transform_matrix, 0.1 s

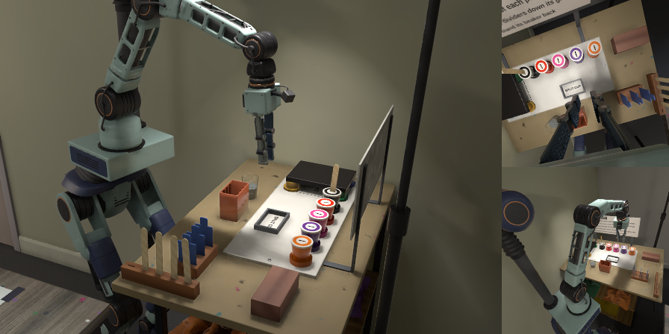R 578 55 259, 9 2 -100, 23 -97 0, 26. Base. Camera 1317 -923 775, -57 71 -41, 77 64 2
matrix: 0.968 0.233 0.092 0.578 0.232 -0.972 0.021 0.055 0.095 0.001 -0.995 0.259; gripper: 0.026
base: 0.000 0.000 0.000

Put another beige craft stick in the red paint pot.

matrix: 0.967 0.240 0.084 0.564 0.239 -0.971 0.022 0.001 0.087 -0.001 -0.996 0.258
